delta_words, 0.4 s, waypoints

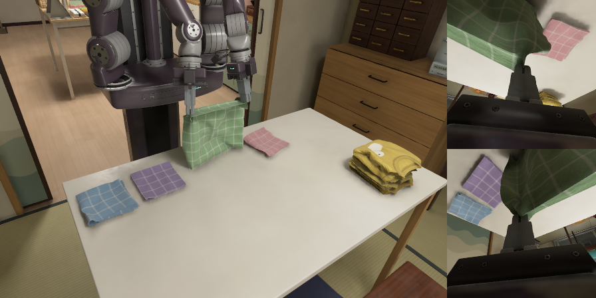R -83 413 819, 3 92 -39, 100 0 8, 2. L 89 412 921, 19 97 -16, 61 1 79, 2. Base. Camera 1420, 2 56 83, 100 -4 0

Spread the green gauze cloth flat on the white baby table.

R right 26 down 46 near 42 tipnear 2 close 2 L right 29 down 47 near 41 cw 2 close 2 B500500500
